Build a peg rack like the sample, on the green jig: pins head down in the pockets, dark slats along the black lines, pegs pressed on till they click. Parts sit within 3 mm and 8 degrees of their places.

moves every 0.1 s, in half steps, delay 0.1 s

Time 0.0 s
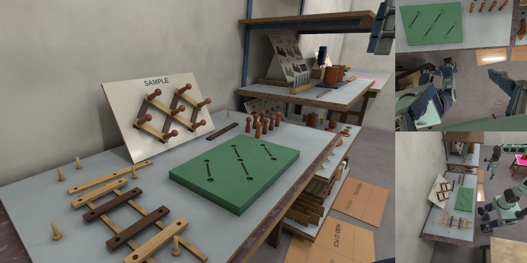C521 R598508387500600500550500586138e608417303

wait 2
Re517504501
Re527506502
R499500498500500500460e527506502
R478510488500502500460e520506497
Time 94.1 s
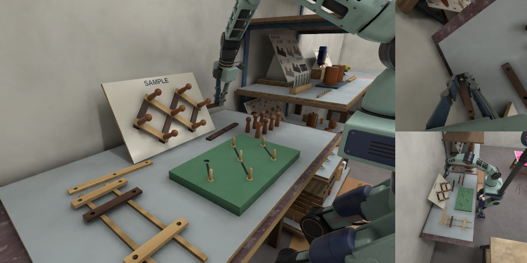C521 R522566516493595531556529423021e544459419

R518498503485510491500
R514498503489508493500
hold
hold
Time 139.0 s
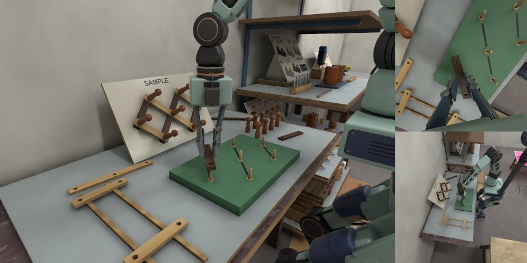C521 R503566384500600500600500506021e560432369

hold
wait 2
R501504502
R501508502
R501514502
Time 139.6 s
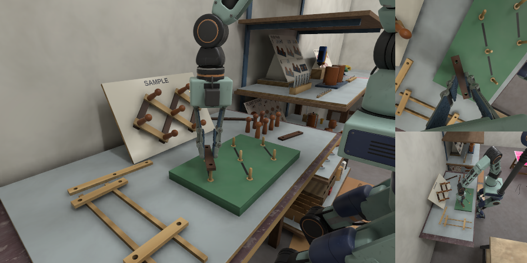C521 R503567384500600500600500506021e560432369

R500516500
R500510500
hold
hold
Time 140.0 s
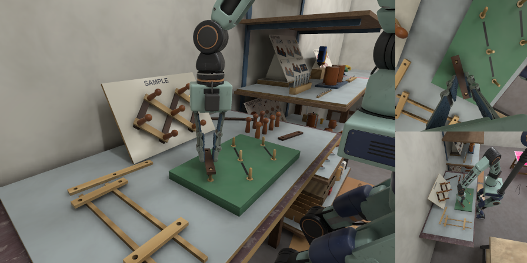C521 R503569384500600500600500506021e558434369

R500516500
R500532500
R500532500
R500520500
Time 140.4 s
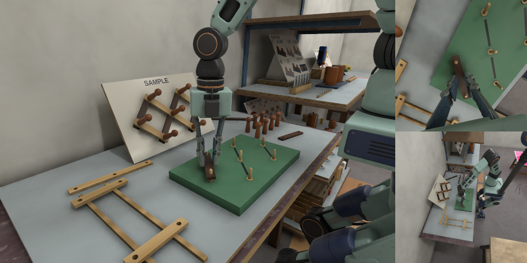C521 R503574384500600500600500506021e556435369

R500510500
hold
hold
R502500499500500500515
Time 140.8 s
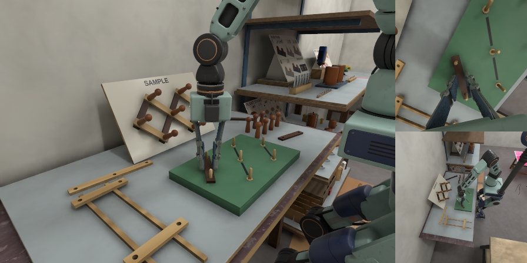C521 R503576384500600500600500506021e554437369

hold
R500500500
hold
R500494500
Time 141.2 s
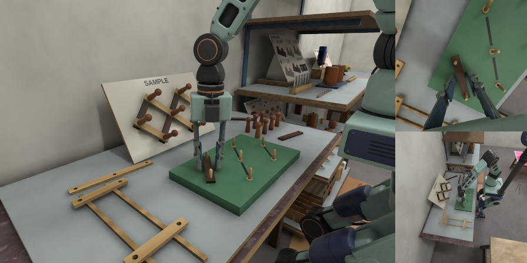C521 R503576384500600500600500506036e554437369

R500470500
R502444503500502500500
R522432519500508500500
R543438539500516500500
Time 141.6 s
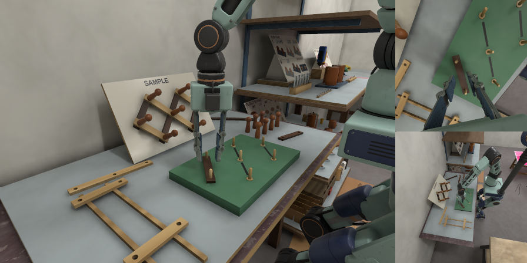C521 R503567385499600500600501505036e558433369

R562460558500522500500
R575484566502526499500
R581502572501528497500
R581508572499528498500e525486522
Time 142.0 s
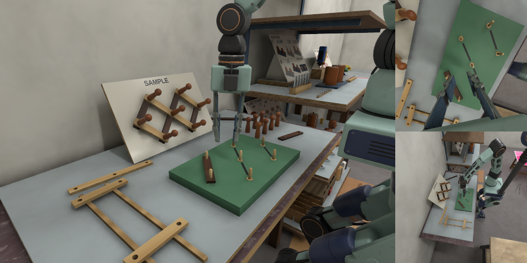C521 R518560397499600500599501488036e570425374

R582510574500530500500e522488524
R582508571502528499500
R581510572501528497500
R581510572501528497500
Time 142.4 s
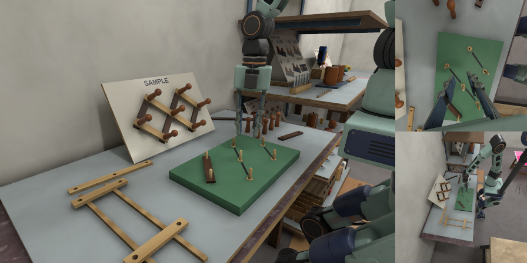C521 R536562413499600500594501467036e576422380

R580510570502528499500
R581510572502528499500
R582510574501528497500
R582510574502528499500
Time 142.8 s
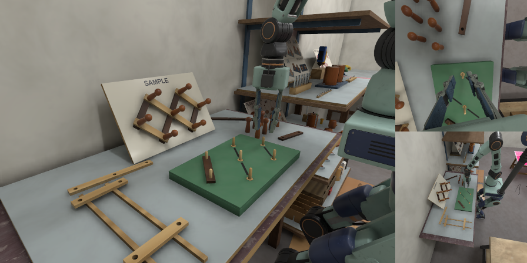C521 R553565428499600499585500448036e579421388

R582512571502528499500
R582512571501530497500
R581512572501528497500
R582512571502528499500
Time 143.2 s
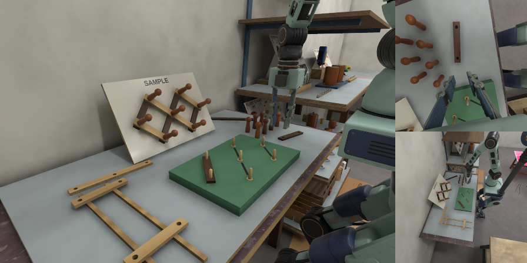C521 R570567443500600499572500430036e580422398

R580516568502528499500
R573522563502526499500
R549530545501518497500
R528534525502510499500
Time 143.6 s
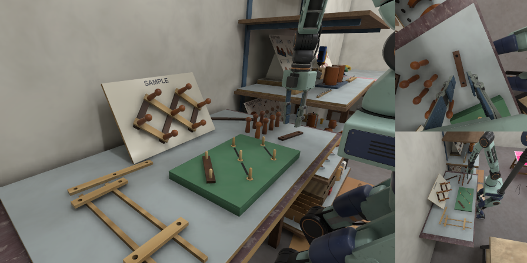C521 R586571457499600499557500418036e580426411

R510526508e488518526
R504516502502500499500e490510511
hold
R500502500
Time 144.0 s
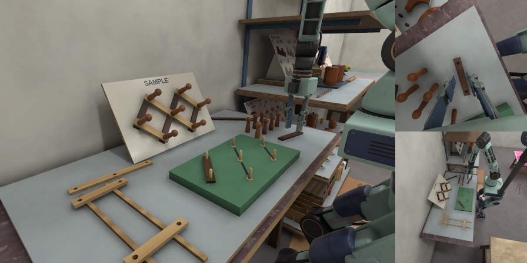C521 R589576459500600500555500416036e578429418

R500500500
hold
hold
R499518498
R501534497
